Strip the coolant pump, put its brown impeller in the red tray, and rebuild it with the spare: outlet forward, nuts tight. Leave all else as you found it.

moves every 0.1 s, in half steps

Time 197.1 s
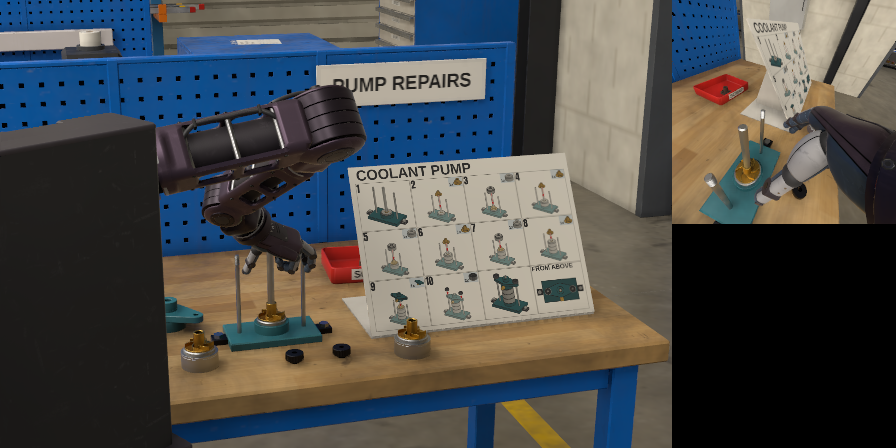C518 R474643645486586549597501526080t512490603i520589604m505589605r491534555l482532550e495570575

R494480501500492500500
R489464501500482500500
R487450500500474500500
R485438501500468500500
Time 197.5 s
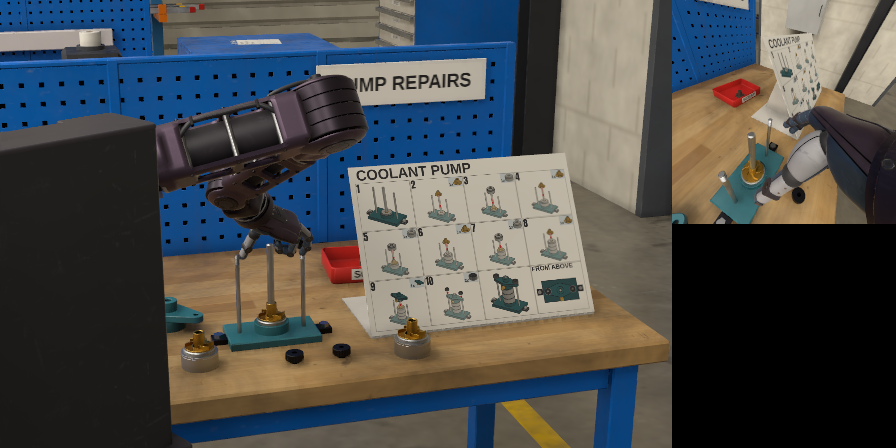C518 R472635645479586546592501540080t512490603i520589604m505589605r491534555l482532550e495565570

R483430502500464500500
R481428503500462500500
R481428503500462500500
R482430505500464500500
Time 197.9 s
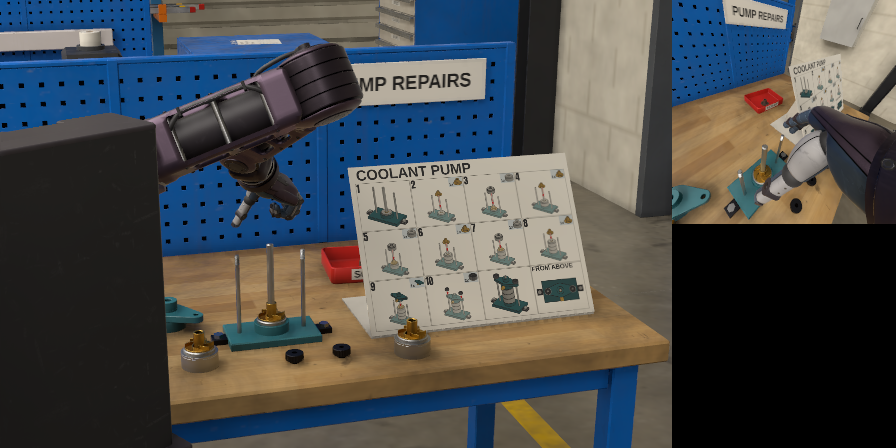C518 R469620646468587538578501563080t512490603i520589604m505589605r491534555l482532550e493554561

R482428505502464499500
R484434504502466499500e486468469
R486440503503470501500e513524464
R488456502501476502500e522544473
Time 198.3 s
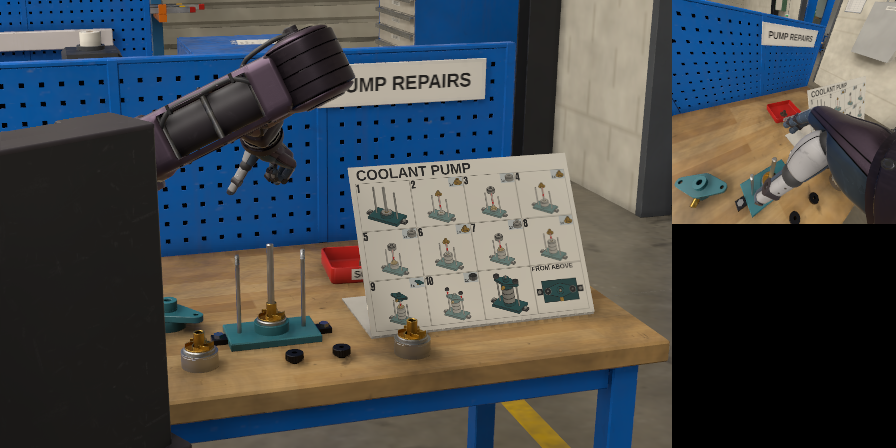C518 R466607646460586531562500579080t512490603i520589604m505589605r491534555l482532550e491548554

R492472502500484500500e513530486
R494488501e504510498
R494494501e502502499
hold
